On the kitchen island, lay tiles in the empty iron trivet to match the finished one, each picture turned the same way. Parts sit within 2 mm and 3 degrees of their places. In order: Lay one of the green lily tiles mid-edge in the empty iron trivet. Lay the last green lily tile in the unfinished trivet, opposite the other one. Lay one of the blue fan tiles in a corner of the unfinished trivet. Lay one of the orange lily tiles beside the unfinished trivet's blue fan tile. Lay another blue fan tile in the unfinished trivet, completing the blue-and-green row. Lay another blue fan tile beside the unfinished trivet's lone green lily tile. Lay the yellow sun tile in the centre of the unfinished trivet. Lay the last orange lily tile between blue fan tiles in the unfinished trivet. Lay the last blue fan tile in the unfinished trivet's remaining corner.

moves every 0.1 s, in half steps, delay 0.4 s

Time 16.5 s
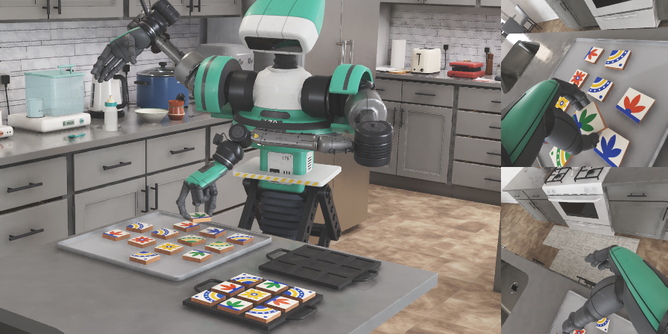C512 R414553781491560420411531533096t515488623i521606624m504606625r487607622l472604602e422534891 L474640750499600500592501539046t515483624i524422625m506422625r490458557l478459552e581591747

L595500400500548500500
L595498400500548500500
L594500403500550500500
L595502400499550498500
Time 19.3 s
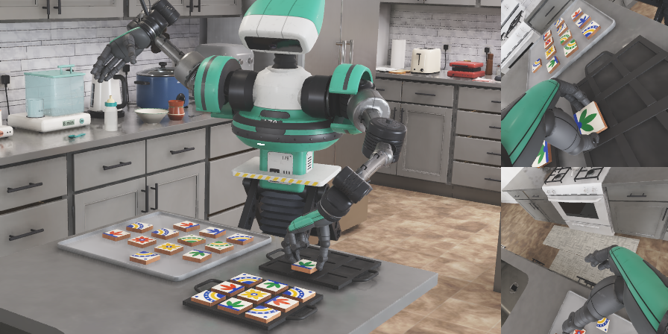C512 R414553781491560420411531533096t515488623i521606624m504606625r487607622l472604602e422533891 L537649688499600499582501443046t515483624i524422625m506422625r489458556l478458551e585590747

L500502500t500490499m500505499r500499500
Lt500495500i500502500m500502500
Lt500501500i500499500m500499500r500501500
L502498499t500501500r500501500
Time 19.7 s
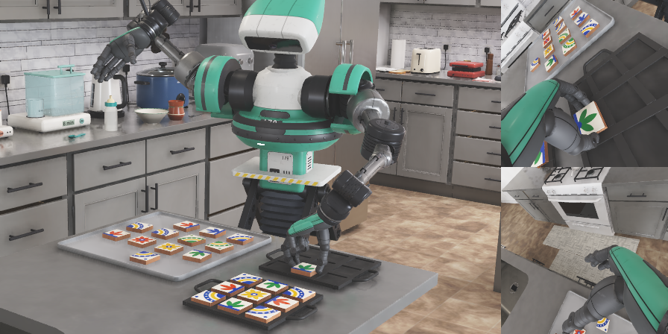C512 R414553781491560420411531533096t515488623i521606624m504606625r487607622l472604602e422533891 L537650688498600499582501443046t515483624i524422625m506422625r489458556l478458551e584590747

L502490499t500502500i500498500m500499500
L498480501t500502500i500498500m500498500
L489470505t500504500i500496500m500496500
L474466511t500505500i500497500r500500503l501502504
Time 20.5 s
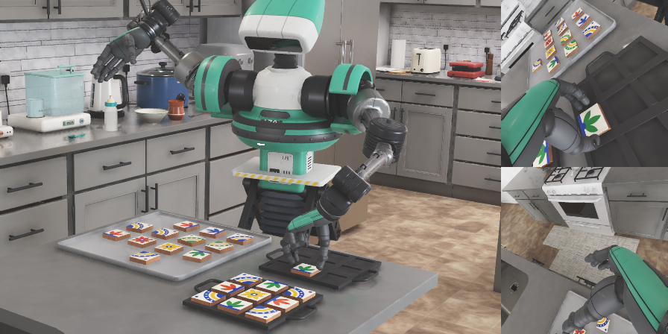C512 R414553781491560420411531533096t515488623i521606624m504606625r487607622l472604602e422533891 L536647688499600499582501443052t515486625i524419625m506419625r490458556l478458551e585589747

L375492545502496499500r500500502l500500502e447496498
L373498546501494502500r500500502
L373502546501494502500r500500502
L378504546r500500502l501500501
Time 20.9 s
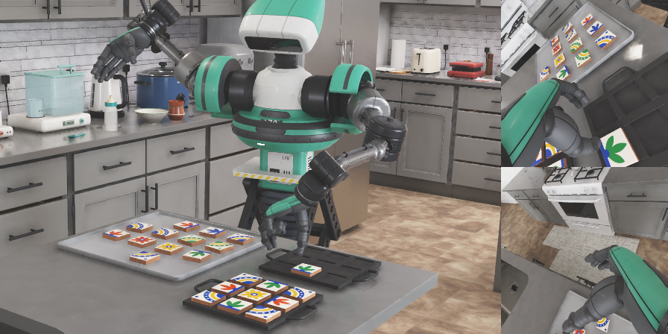C512 R414553781491560420411531533096t515488623i521606624m504606625r487607622l472604602e422533891 L521641693499600499583501444058t515490625i524417625m506417625r490459562l478461556e584588746

L391510542500496500500
L408516535
L434522524498496501500
L458522515
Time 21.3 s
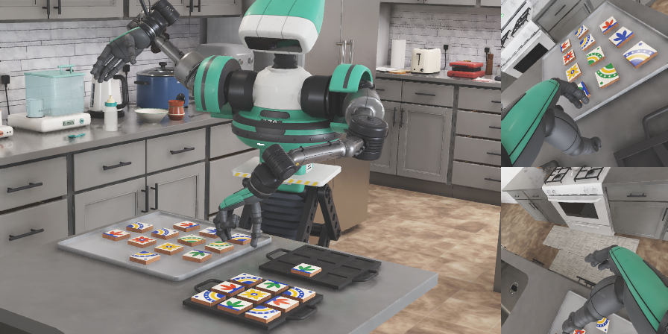C512 R414553781491560420411531534096t515488623i521606624m504606625r487607622l472604602e422533891 L495641703499600501585501448058t515490625i524417625m506417625r490459565l478461558e571588746

L482514505
hold
hold
hold
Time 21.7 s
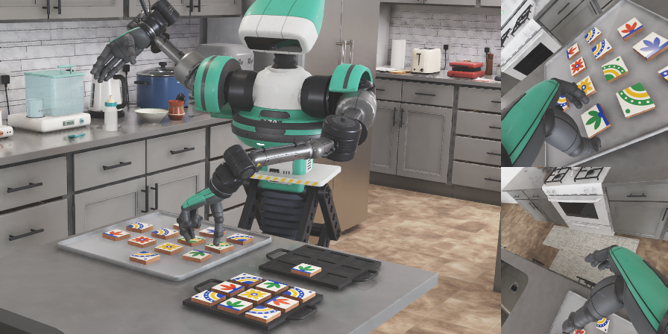C512 R414553781491560420411531534096t515488623i521606624m504606625r487607622l472604602e422533891 L476644710500600501586501449058t515490625i524417625m506417625r490459566l479461559e557589749

L504508498500496500500
L507516496500494500500e512502496
L507524496
L504524498
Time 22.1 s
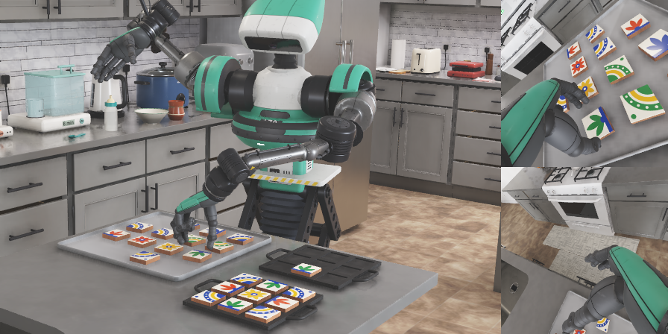C512 R414553781491560420411531533096t515488623i521606624m504606625r487607622l472604602e422533891 L473646711499600500587501450058t515490625i524417625m506417625r490459566l479461559e555590750

L501522502
L498512501
L500506500
hold
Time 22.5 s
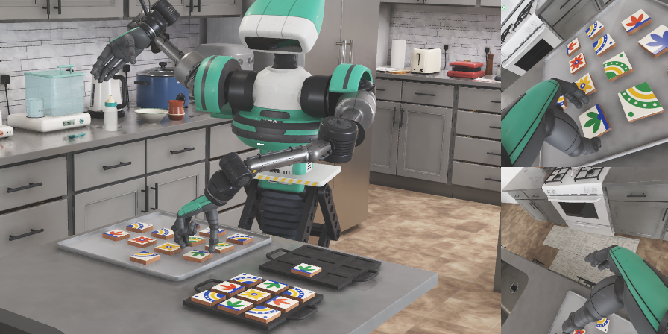C512 R414553781491560420411531533096t515488623i521606624m504606625r487607622l472604602e422534891 L474648710499600500588501452058t515490625i524417625m506417625r490459566l479461559e556591750

hold
hold
Lt500495500i500506500m500506500
Lt500489500i500511500m500511500
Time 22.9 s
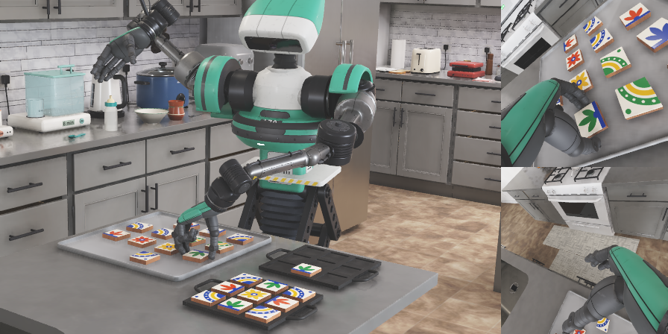C512 R414553781491560420411531533096t515488623i521606624m504606625r487607622l472604602e422534891 L474652710499600500588501452058t515490625i524417625m506417625r490459566l479461559e555592750

Lt500489500i500512500m500512500
Lt500498500i500501500m500502500
Lt500496499i499500499m500501499
Lt501491498i499502499m500502498r500500497l500500498
Lt501488498i499505499m500505498
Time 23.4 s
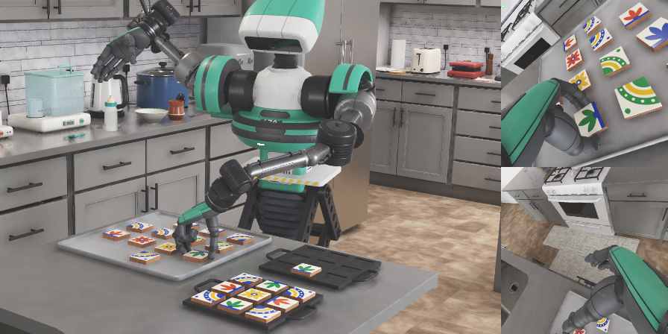C512 R414553781491560420411531533096t515488623i521606624m504606625r487607622l472604602e422534891 L474652710499600500588501452049t515486625i524422626m506422626r490459566l479461559e555592750

Lr500500497l501500497
L500494500t500489499i500507500m499507499r500500497
L501484502l501499498
L505474502i500507499r500500497l500500498
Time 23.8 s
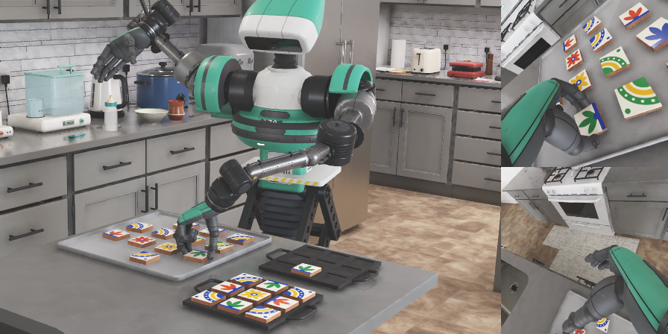C512 R414553781491560420411531533096t515488623i521606624m504606625r487607622l472604602e422534891 L475652710499600500588501452047t515485624i523423625m507423625r490459565l479461559e555592750

L519466502t501488499l500500498
L541464502t501487498i499505499m500505499r500499497l500500498
L569466503503502501500
L597476505503504501500t500492499i500505500m500505499r500499497l500499498e605494487
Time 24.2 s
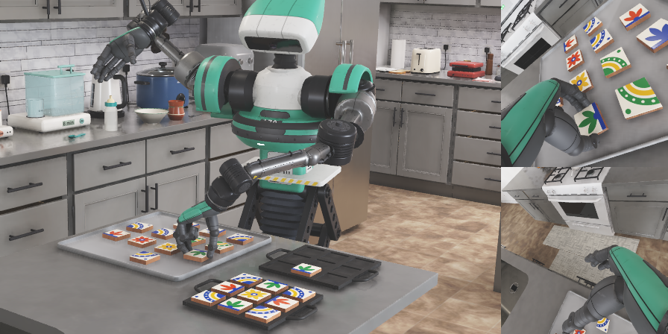C512 R414553781491560420411531533096t515488623i521606624m504606625r487607622l472604602e422534891 L474651710499600500588501452045t515485624i524424626m506424625r490459562l479460556e556592750

L620484507502506499500t500495499i500505499m500505499r500499498e622494497
L606490507t499506502i501498501m500498501r500501508l500501507e600498503
L558494504t499502501i500499501m500500501l501502507e555498506
L515500504t499505501i500498501m500498501l501501506
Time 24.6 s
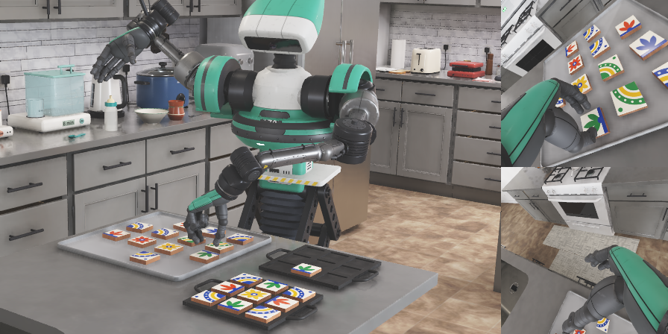C512 R414553781491560420411531533096t515488623i521606624m504606625r487607622l472604602e422534891 L482644711499600500588501452029t516473623i523429625m506429624r490459558l479460553e567590747

hold
Lt500502501l500500501
hold
hold
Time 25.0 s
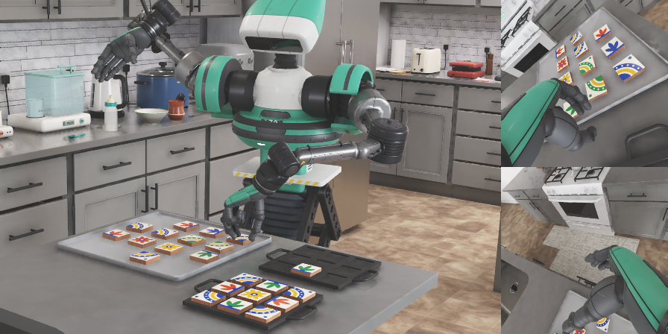C512 R415553781491559420411531533096t515488623i521606624m504606625r487607622l472604602e422534891 L502641712499600500586501450029t515474624i524430625m506430625r490460564l479461558e586590747

Lt500504500i500496500m500496500
L498498501t500510500i500490500m500490500
L488496499t500513500i500487500m500487500
L476494497500502500500
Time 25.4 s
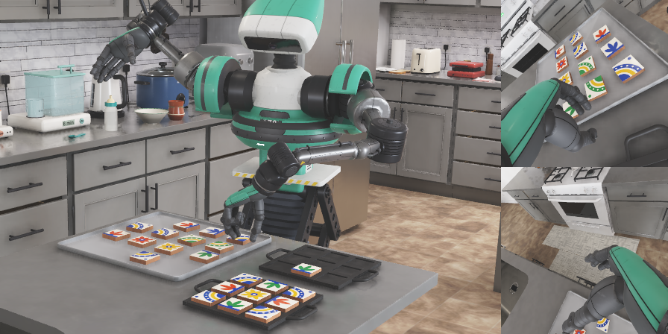C512 R414553781491560420411531533096t515488623i521606624m504606625r487607622l472604602e422534891 L501641712499600501586501450030t515476625i523431625m506431625r490460566l479461560e586589747

L453496495500506500500
L431498492498508501500
L419500490498508501500
L420502489498508501500
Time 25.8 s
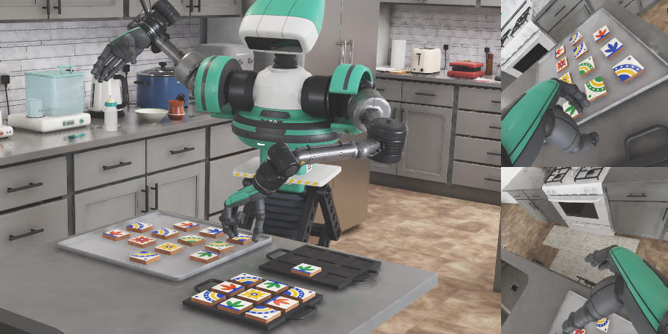C512 R414553781491560420411531533096t515488623i521606624m504606625r487607622l472604602e422534891 L501641712499600501586501450048t515484625i523422626m506421625r490460566l479461560e585589747

L438506493498508501500
L460506496
L483504497
hold
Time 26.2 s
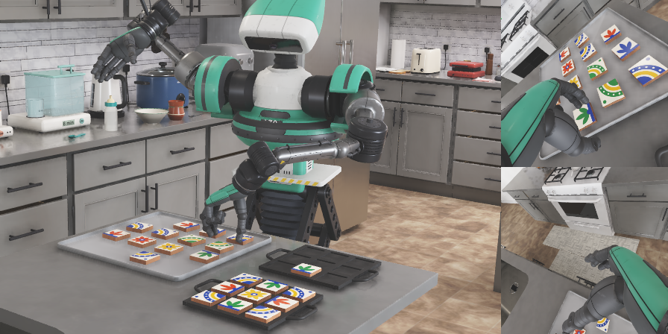C512 R414553781490560420411531534096t515488623i521606624m504606625r487607622l472604602e422533891 L488641710499600501584501446057t515489625i523417625m506417625r490460566l479461560e570589747

L502500499500500500500
hold
hold
hold
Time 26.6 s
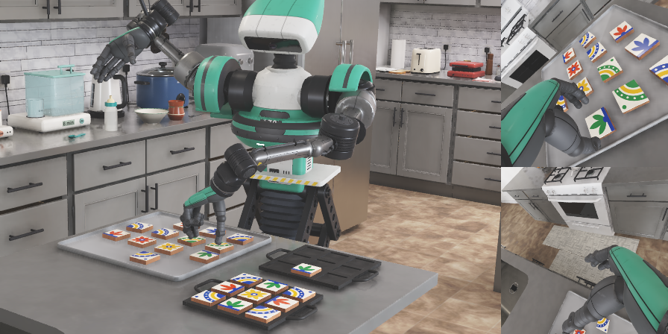C512 R414553781491560420411531534096t515488623i521606624m504606625r487607622l472604602e422533891 L479642709499600501582501442058t515489625i523417625m506417625r490460566l479461560e556588749

hold
L502502499
L500506500
L501510502
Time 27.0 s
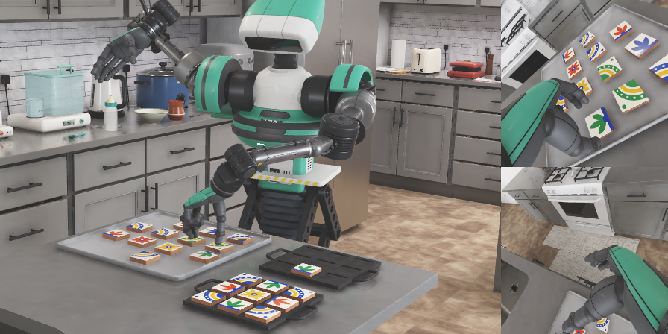C512 R414553781491560420411531533096t515488623i521606624m504606625r487607622l472604602e422534891 L479642709499600501582501442058t515489625i523417625m506417625r490460566l479461560e556588749

L499512503
L500512500
L500512500
L500510500
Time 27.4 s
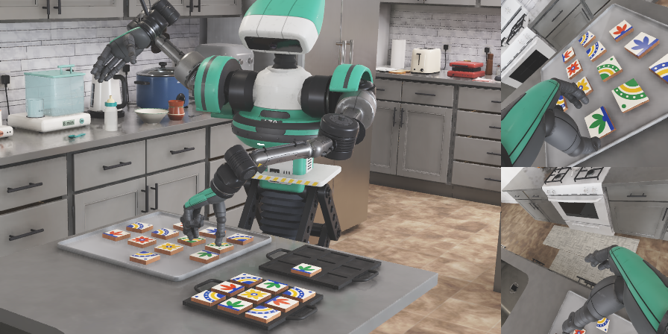C512 R414553781491560420411531533096t515488623i521606624m504606625r487607622l472604602e422534891 L479643709499600501582501442058t515489625i523417625m506417625r490460566l479461560e556588749

L501512502
L499512503
L501512502
L500510500
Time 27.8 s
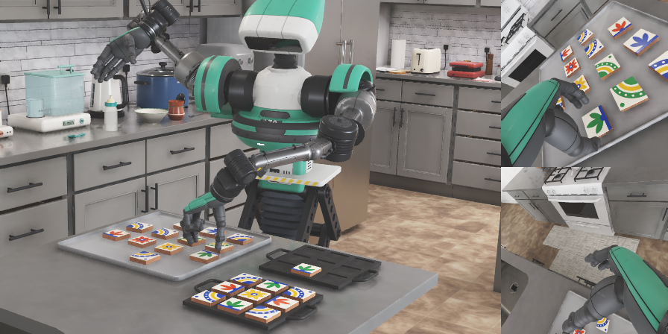C512 R414553781491560420411531533096t515488623i521606624m504606625r487607622l472604602e422534891 L479645709499600501582501443058t515489625i523417625m506417625r490460566l479461560e556589750

L500510500
L498510501
L498512501
L500512500
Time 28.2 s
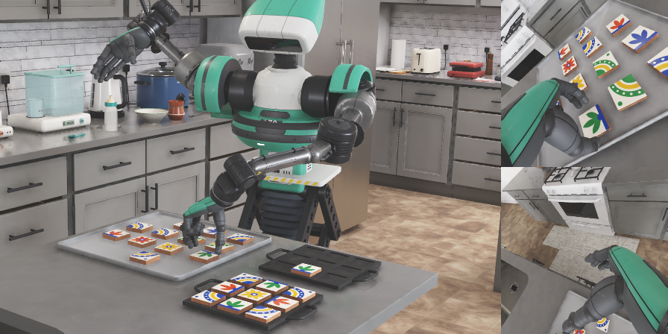C512 R414553781491560420411531533096t515488623i521606624m504606625r487607622l472604602e422534891 L479648710499600501582501442058t515489625i523417625m506417625r490460566l479461560e555591750

L500510500
L500500500
hold
hold
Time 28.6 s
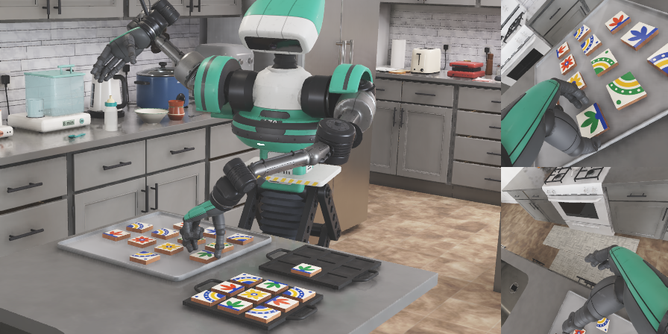C512 R414553781491560420411531533096t515488623i521606624m504606625r487607622l472604602e422534891 L478650710499600501582501442058t515490625i523417625m506417625r490460566l479461560e554592750

L502500499
hold
hold
L502486499t500500499
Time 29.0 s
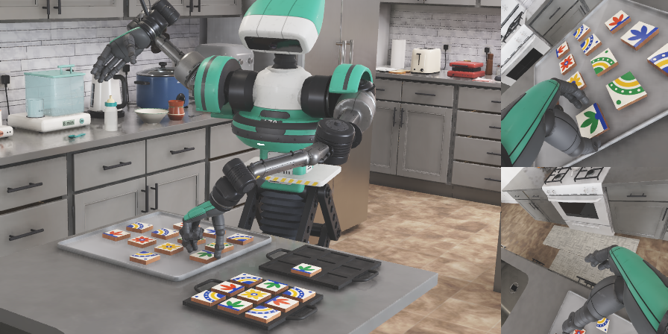C512 R414553781491560420411531533096t515488623i521606624m504606625r487607622l472604602e422534891 L478650710499600501582501442058t515490625i523417625m506417625r490460566l479461560e554592751

L502476499500498500500
L502474499
L503484501
hold
L500496500t500500501
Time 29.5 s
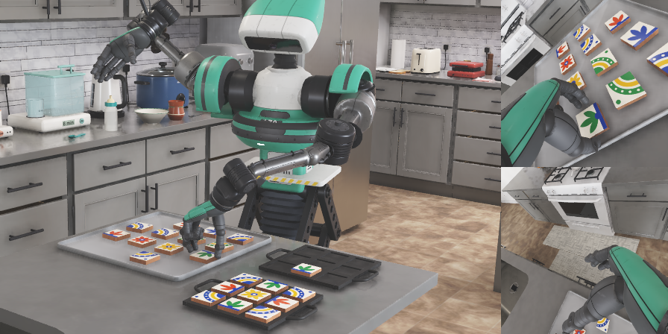C512 R414553781491560420411531533096t515488623i521606624m504606625r487607622l472604602e422534891 L479650710499600501582501443058t515489625i523417625m506417625r490460566l479461560e554591750

hold
hold
L501500502
L501504502
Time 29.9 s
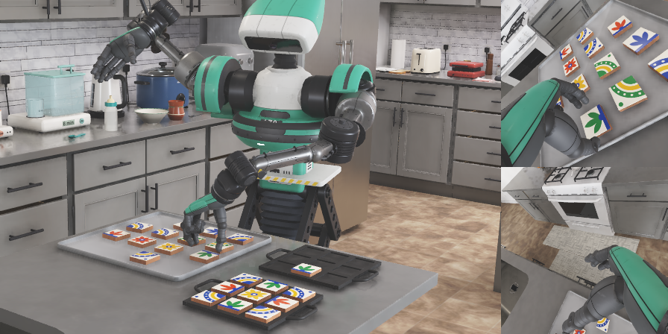C512 R414553781491560420411531533096t515488623i521606624m504606625r487607622l472604602e422534891 L479646709499600501582501443058t515490624i523417625m506417625r490460566l479461560e556590750

L500510500
L498512501
L498512501
L500512500
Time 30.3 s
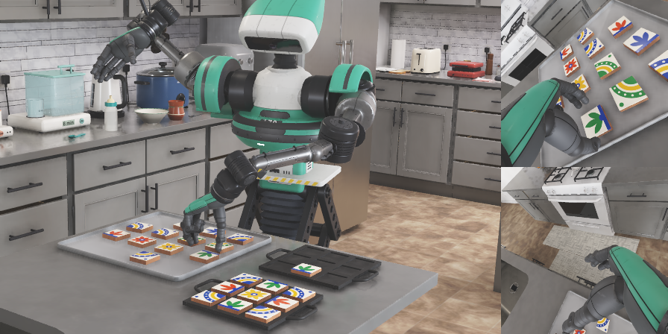C512 R414553781491560420411531533096t515488623i521606624m504606625r487607622l472604602e422534891 L479646709499600501582501443058t515490625i523417625m506417625r490460566l479461560e556590750

L500512500
L500510500
L498510501
L498510501
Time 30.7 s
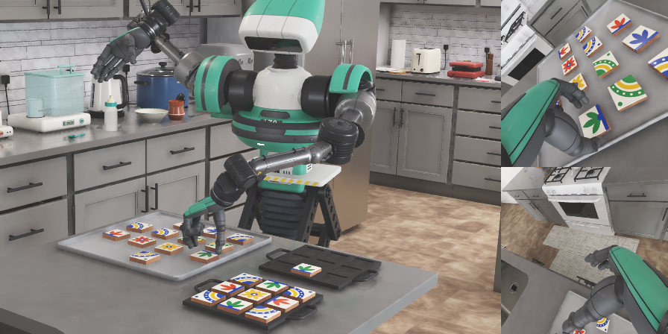C512 R414553781491560420411531533096t515488623i521606624m504606625r487607622l472604602e422534891 L479648710499600501582501443058t515490625i523417625m506417625r490460566l479461560e556591750

L500500500
hold
hold
hold
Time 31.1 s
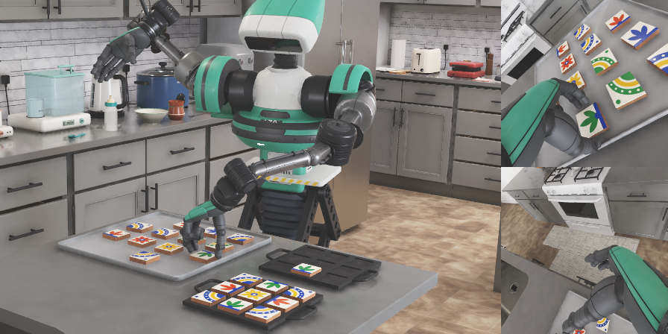C512 R414553781491560420411531533096t515488623i521606624m504606625r487607622l472604602e422534891 L479650709499600501582501443058t515490625i523417625m506417625r490460566l479461560e555592750

hold
Lt500500499
hold
L500490500
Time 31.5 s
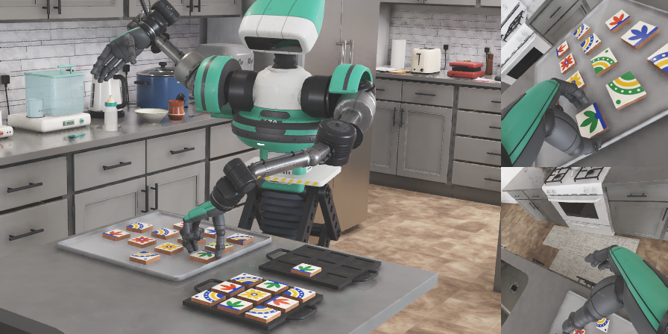C512 R414553781491560420411531533096t515488623i521606624m504606625r487607622l472604602e422534891 L479650709499600501582501443058t515490625i523417625m506417625r490460566l479461560e555592750

L500476500
L502472499
L503480501
L503490501
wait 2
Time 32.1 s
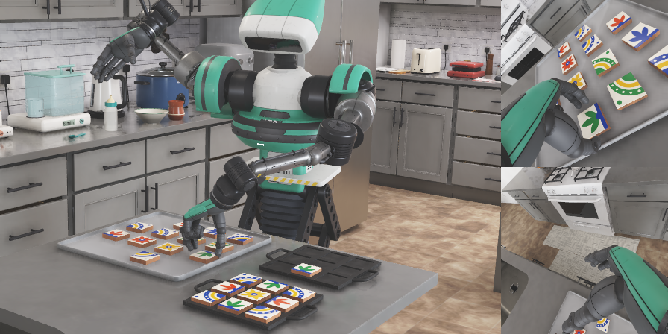C512 R414553781491560420411531533096t515488623i521606624m504606625r487607622l472604602e422534891 L479648709499600501582501443058t515490624i523417625m506417625r490460566l479461560e555591750

hold
L500502500
L498508501
L498512501
L500512500
